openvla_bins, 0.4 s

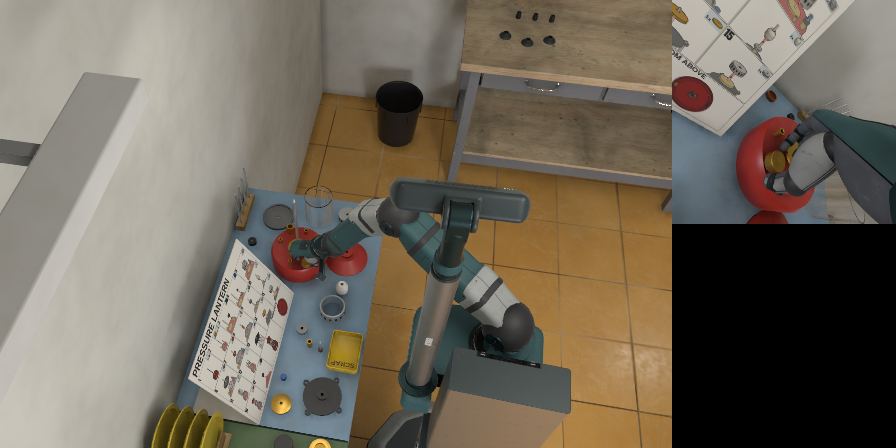R -93 114 1974, 9 43 90, -89 -36 26, 25, tips 15 19 124, 15 74 125, 7 44 74. Base. Camera 1763, 0 -58 -81

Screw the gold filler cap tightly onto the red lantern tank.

129 129 127 159 113 89 67 128 128 128 128 128 128 128 128 128 128 128 128
